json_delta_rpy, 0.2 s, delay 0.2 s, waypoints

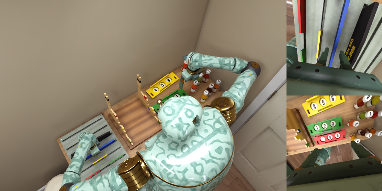R 347 -330 1031, 0 1 -100, -1 -100 -1, 104. L 375 331 824, 0 -1 -100, 100 0 0, 35. Base. Camera -114 298 2168, 41 -27 -87, -56 -83 -1

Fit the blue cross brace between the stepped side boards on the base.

{"right": {"position": {"x": 0.2, "y": 0.1, "z": -0.1}, "rotation": {"roll": -0.6, "pitch": 0.0, "yaw": 0.6}}, "left": {"position": {"x": 0.0, "y": -0.7, "z": -30.2}, "rotation": {"roll": -0.1, "pitch": -0.2, "yaw": 0.0}}, "base": {"forward": -0.1, "left": -0.1, "turn_left": 0.0}}
